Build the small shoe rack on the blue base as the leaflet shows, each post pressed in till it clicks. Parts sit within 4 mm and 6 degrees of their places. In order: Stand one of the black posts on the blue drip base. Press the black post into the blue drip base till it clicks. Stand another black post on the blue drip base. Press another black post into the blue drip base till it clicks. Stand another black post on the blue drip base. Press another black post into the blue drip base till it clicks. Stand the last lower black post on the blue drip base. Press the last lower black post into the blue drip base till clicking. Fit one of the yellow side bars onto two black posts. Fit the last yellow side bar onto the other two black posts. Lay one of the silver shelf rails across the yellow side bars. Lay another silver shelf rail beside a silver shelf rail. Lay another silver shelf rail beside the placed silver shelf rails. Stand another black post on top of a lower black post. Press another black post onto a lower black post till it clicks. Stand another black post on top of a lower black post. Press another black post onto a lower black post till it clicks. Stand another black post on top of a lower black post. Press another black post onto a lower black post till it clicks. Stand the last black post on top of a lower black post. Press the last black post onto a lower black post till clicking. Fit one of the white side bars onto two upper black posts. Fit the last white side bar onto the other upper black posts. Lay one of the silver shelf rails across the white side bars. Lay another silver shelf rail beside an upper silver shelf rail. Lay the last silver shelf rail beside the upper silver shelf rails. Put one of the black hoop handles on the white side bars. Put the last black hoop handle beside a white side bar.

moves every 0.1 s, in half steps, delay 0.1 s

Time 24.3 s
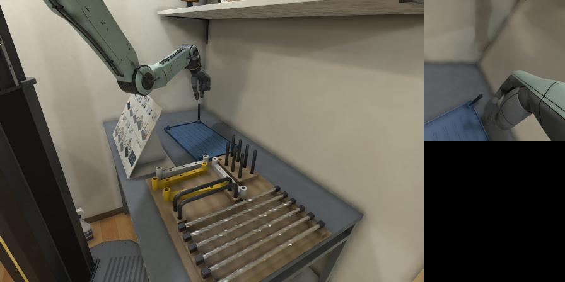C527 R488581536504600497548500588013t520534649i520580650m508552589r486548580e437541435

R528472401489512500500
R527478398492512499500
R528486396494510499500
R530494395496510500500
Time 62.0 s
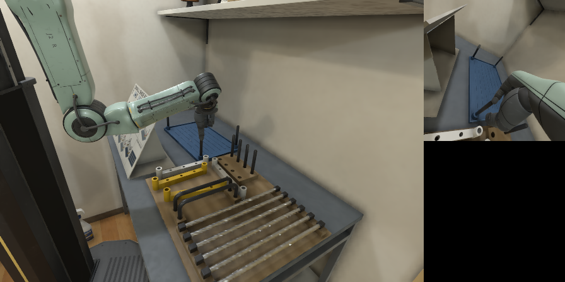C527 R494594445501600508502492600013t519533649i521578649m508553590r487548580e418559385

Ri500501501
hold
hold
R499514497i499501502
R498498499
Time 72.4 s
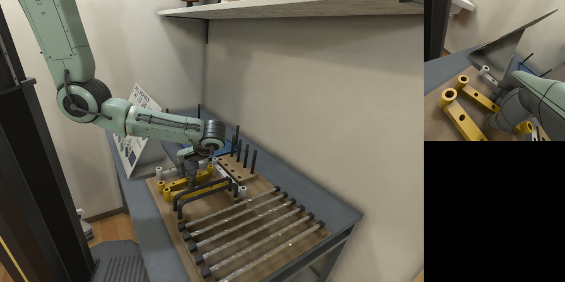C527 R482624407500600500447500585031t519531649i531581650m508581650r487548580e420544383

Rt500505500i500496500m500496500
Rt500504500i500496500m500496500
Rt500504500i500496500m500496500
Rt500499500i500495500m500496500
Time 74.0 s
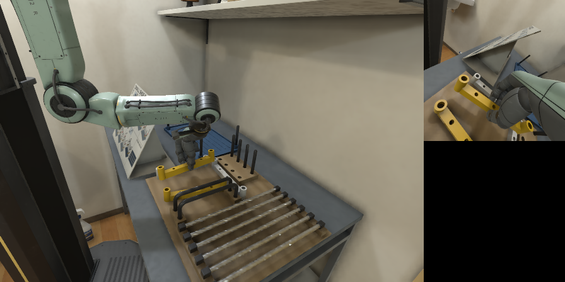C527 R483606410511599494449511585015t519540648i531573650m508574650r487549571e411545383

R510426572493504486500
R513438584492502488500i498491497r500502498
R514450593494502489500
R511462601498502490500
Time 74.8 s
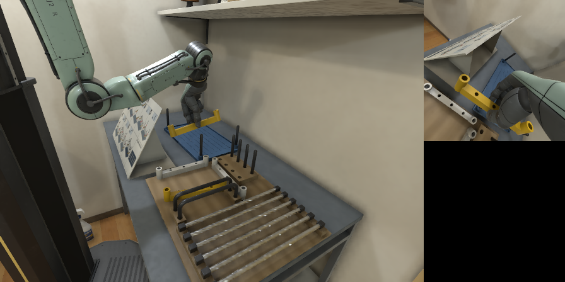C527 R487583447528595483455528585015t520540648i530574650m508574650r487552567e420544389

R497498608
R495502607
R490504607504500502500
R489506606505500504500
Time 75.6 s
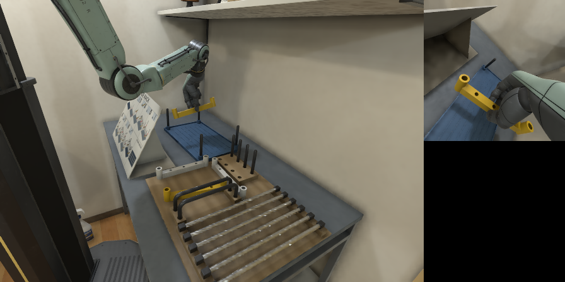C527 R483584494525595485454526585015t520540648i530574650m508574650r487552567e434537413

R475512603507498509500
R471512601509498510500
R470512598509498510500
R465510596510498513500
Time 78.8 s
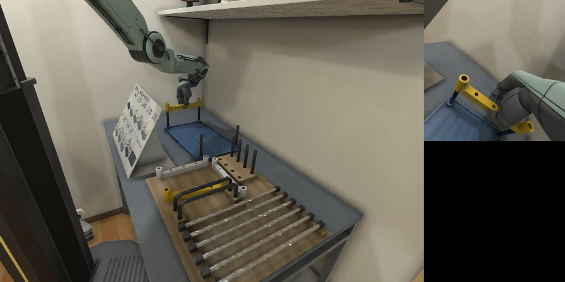C527 R466597540498600502446497584015t519540648i530574650m508574649r487552567e446516444

R500504500t500504499i500498499m500498499
Rt500499500i500501500m500501500
hold
Ri500501500m500501500
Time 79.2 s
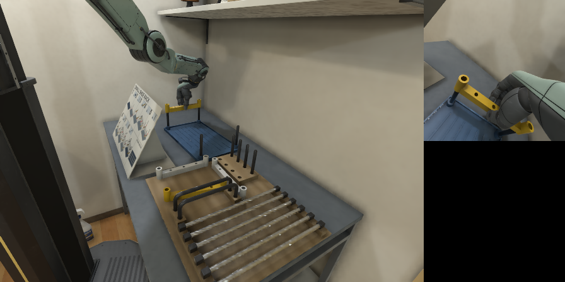C527 R466598540498600502446497584017t520538649i531574650m508574650r487552567e446516445

Rt500499500i500501500m500501500
R500500500t500497500i500503500m500503500
Rt500492500i500506500m500506500r500498504
Rm500506500r500497507
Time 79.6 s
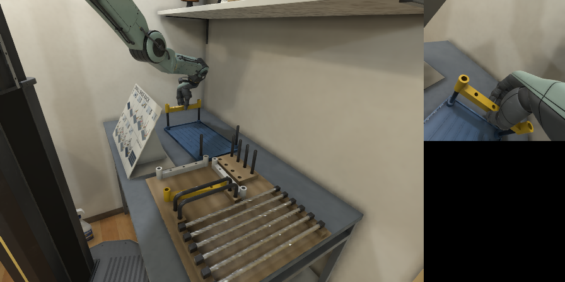C527 R466598540498600502446497584020t519537649i530576650m508576650r487552567e446516445

Ri500504500r500497509
Rt500499500r500498507
Rr500499505
R500498500r500500503
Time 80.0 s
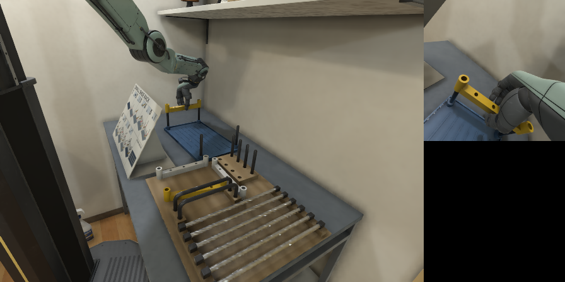C527 R466598540498600502446497584033t519530649i531582650m508582650r487548576e446516445

R500486500r500500502
R501472498
R503462493500502500500r500500501
R509460484501504498500
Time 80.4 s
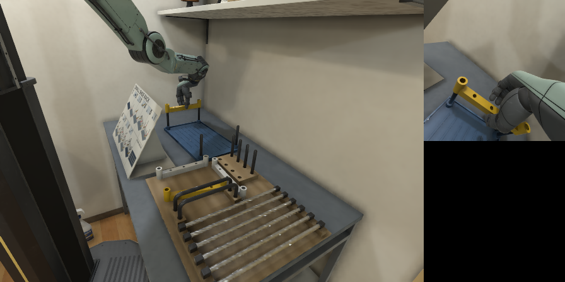C527 R466595540498600502446497584033t519530649i531582650m508582650r487548579e446517444

R520464463503506499500
R529470438502508501500t500501500i500499500m500499500
R530482415500510500500t500504500m500498500r500500499
R524494399501510498500t500501500m500499500r500501500
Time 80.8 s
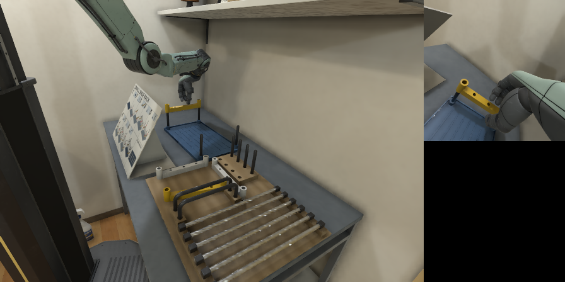C527 R470587532499600504449496586032t519531649i531582650m508582650r487548580e443525434

R516504393499508497500r500500501
R510510393498506499500r500500501
R506516391496506500500t500499500
R506520391496506500500
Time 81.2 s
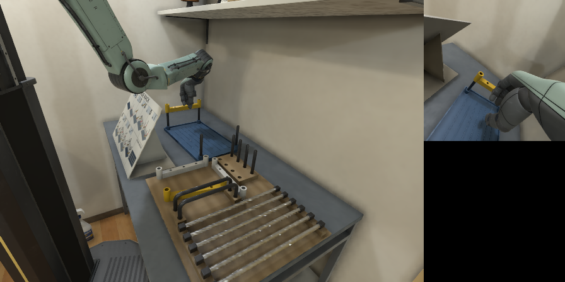C527 R474586510501600505455496589030t519532649i530581650m508581650r487548580e437536416

R508520392496506498500
R507520394494506498500
R507522394494504499500
R510524393494504499500
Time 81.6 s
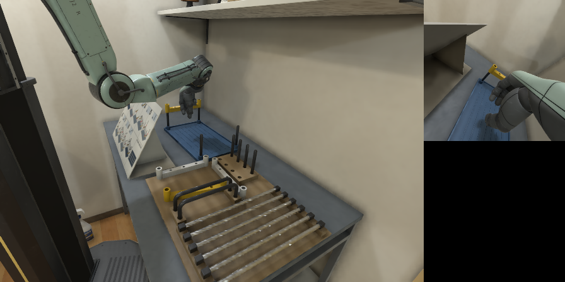C527 R476590486502600503460498591031t519531649i530581650m508581650r487548580e429542400

R511524394494504499500
R511524394494504498500
R513524395493504497500
R513524395492504499500
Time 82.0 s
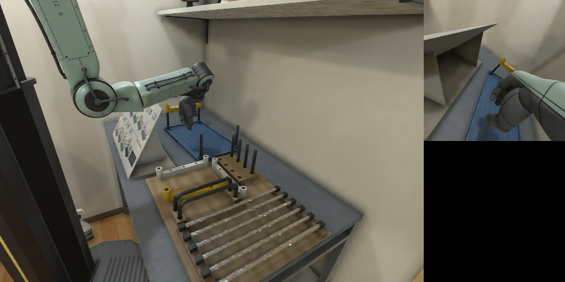C527 R478595463503600500463501593031t519531649i530581650m508581650r487548580e420544390

R515524395492504499500
R517526396492504499500
R519526397492504499500
R521526396490504498500
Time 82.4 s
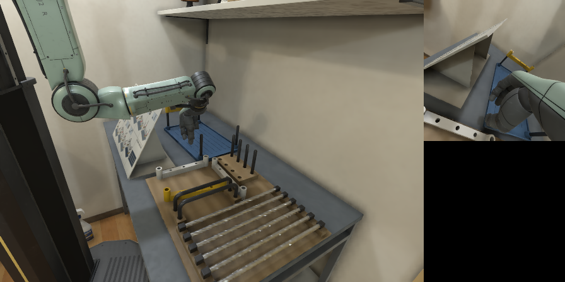C527 R481600440504600496466505594031t519531649i530581650m508581650r487548580e414545385

R520528395489502500500
R521528398489502500500
R524530399490504498500
R523532401488504497500
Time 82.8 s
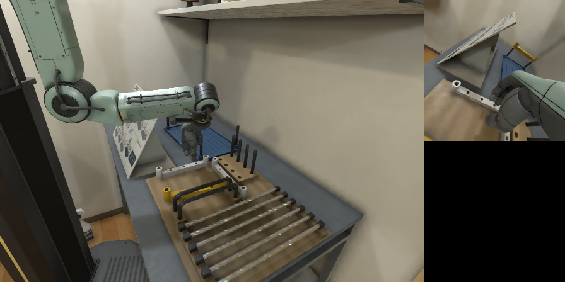C527 R486606414505599490469511594031t519531649i530581650m508581650r487548580e413545383

R521532411487502499500
R519530426489502500500
R514528447490502498500
R509524469
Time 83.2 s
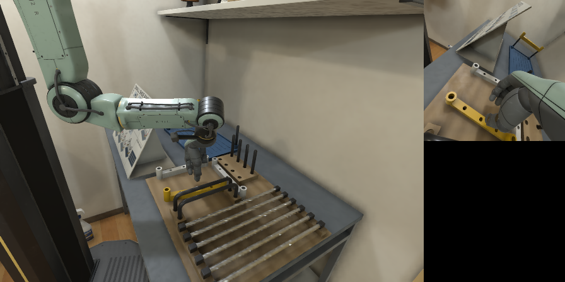C527 R490612397505599484471517594031t519531649i530581650m508581650r487548580e415545383

R504516486494500499500
hold
hold
R500500500
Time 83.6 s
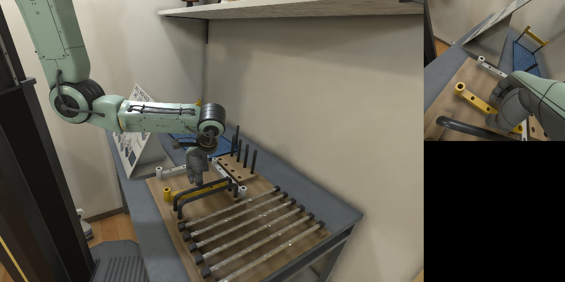C527 R491615393506598480471521593031t519531649i530581650m508581650r487548580e416545383

hold
R500504500
R500508500
R500512500
R500512500
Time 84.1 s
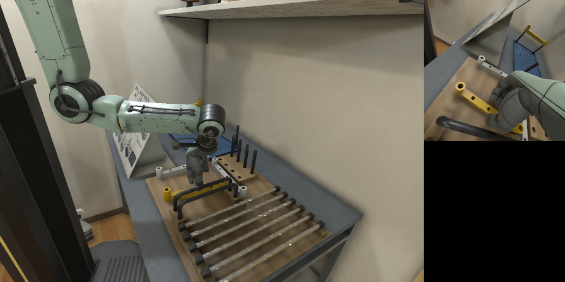C527 R491616393506598480471521593031t519531649i530581650m508581650r487548580e416545383

R500510500
R500510500
R500512500
R500512500
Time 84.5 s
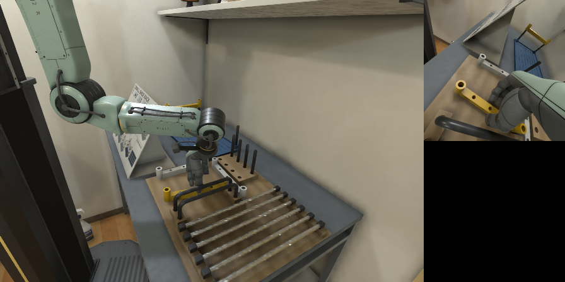C527 R491619393506598480471521593031t519531649i530581650m508581650r487548580e417545383

R500510500
R500510500
R500512500
R500512500
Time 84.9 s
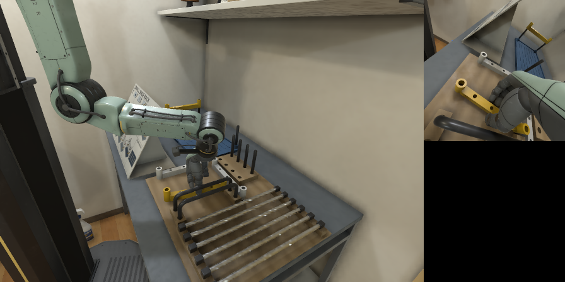C527 R491621393506598480471521593031t519531649i530581650m508581650r487548580e417545383

R500510500
R500506500
hold
hold
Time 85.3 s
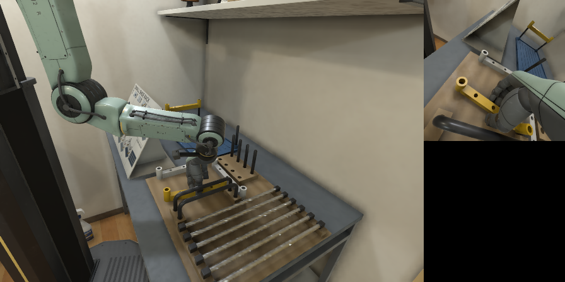C527 R491623393506598480471521593031t519531649i530581650m508581650r487548580e417545383

Rt500503500i500497500m500497500
Rt500505500i500495500m500495500
hold
Rt500504500i500495500m500495500
Rt500504500i500495500m500495500
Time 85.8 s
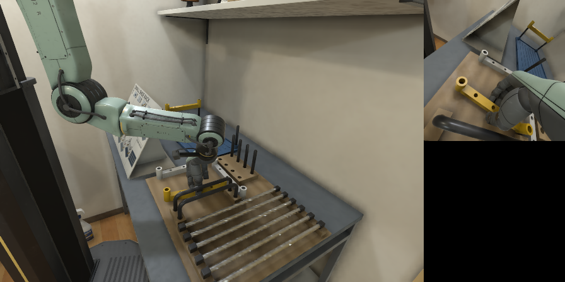C527 R491623393506598480471521593021t519536649i531576650m508576650r487548580e417545383

Rt500504500i500495500m500495500
Rt500502499i500499499m500499499
Rt501510497i499497499m499497498r500500497
Rt502517494i499494497m499494496r500500496
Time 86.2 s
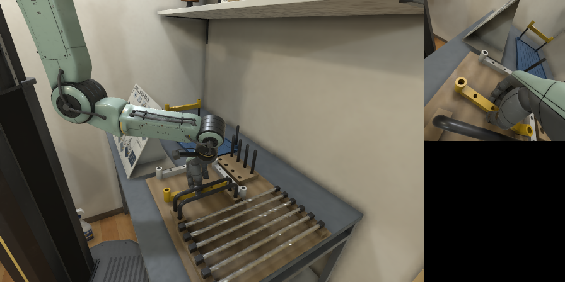C527 R491623393506598480471521593018t519536649i531574650m509574650r487548580e417545383

Rt502518494i499492497m499492496
R500494500t502517495i499491497m500491497r500500496
R500482500
R498474506503500499500r500500497
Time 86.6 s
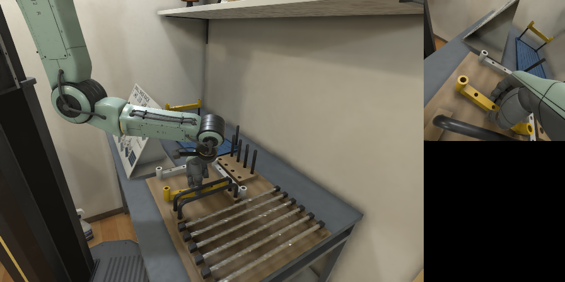C527 R491622393506598480471521593015t520540648i531574649m508574650r487548575e417545383

R490472518506504501500m499491496r500501497
R485472535508506501500
R489468556510506502500t501516495r500501497
R497456571510504502500
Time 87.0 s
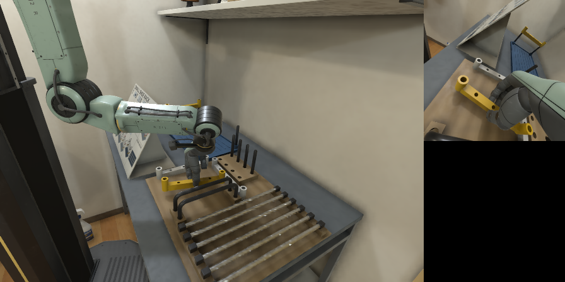C527 R489616399505599484474517595015t520539648i531574650m508574650r487549572e414545383

R509442574508502501500r500501497
R521434572506500501500
R530430572506498502500
R536430572504496502500r500501499
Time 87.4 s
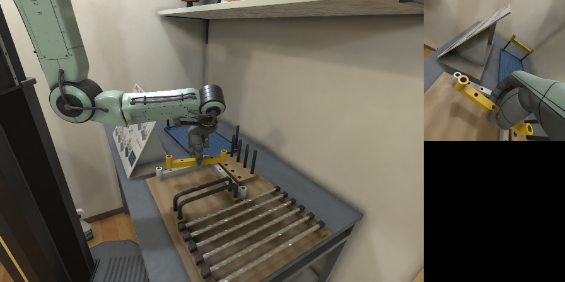C527 R492603415504599489475512596015t520539648i531574650m508574650r487550569e415545384

R540434574504494502500
R541442577502492501500
R541448581500490500500
R542456584498488499500
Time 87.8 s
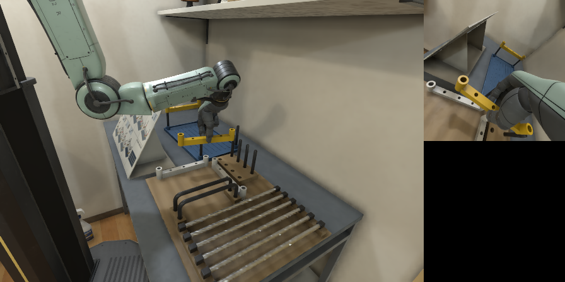C527 R500589432504599490470511595015t520539648i531574650m508574650r487551568e428543388

R542466588497486497500
R541480592496484498500
R540496594494482498500
R534510582493480497500
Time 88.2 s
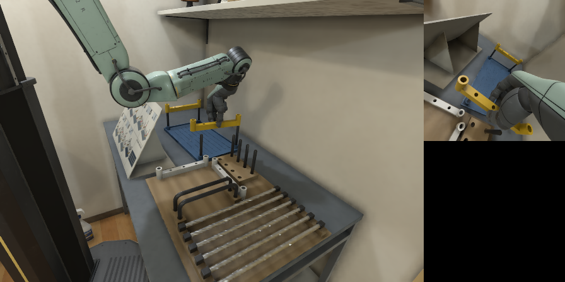C527 R511584454507599486458516589015t520539648i531574650m508574650r487551568e448536401

R522524564493480497500
R513530541495484496500
R505528518497490497500
R501520503
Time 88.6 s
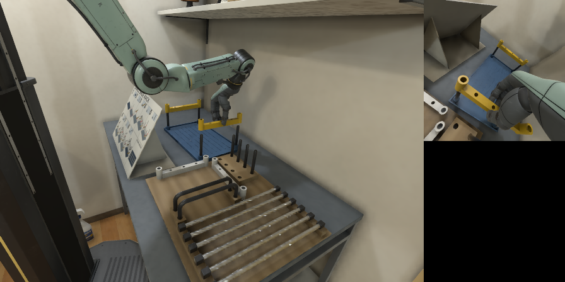C527 R514589464511598482448521583015t520539648i531574650m508574650r487551568e454532408

hold
R501502498
hold
hold
R500502500506498502500
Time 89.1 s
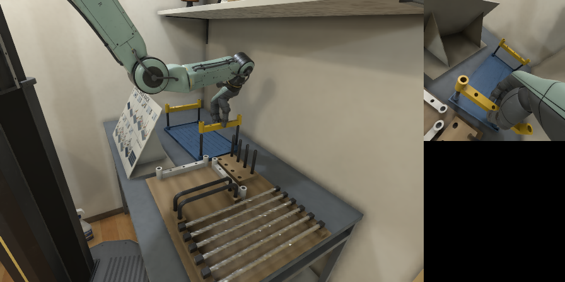C527 R514590464511598482448521582015t520539648i531574650m508574650r487551568e454531409

R501502498511498505500
R502504496511500505500
R501504498509500504500
R501502498505500504500
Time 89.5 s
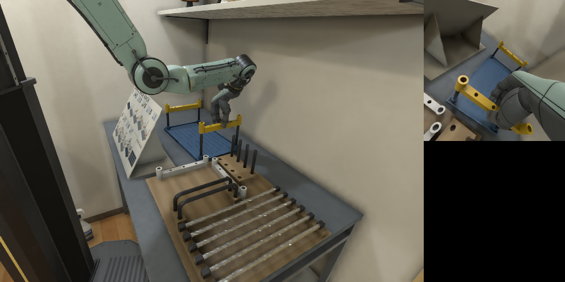C527 R514591464508599489446514583015t520539648i531574650m508574650r487551568e455532407

R500500500
hold
hold
hold
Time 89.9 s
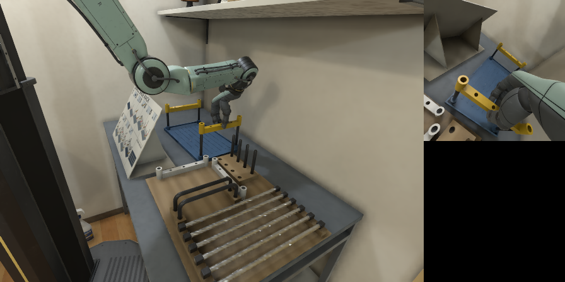C527 R514592464507599490446512583015t520539648i531574650m508574650r487551568e455531407

R498500499500498500500
R497502501
R499504502
R500506500
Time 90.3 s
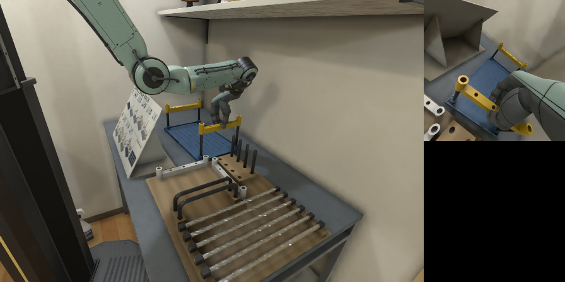C527 R514592464507599490446512583015t520539648i531574650m508574650r487551568e455531407

R501506498
R501508498t500515496i498490497m500491496
R500506500
hold
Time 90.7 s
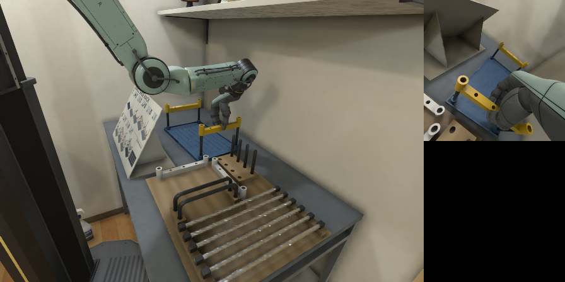C527 R514594464507599490445512583015t519539648i530573650m509573650r487551568e455531407

hold
R500506500
R500510500
R500510500
R500510500
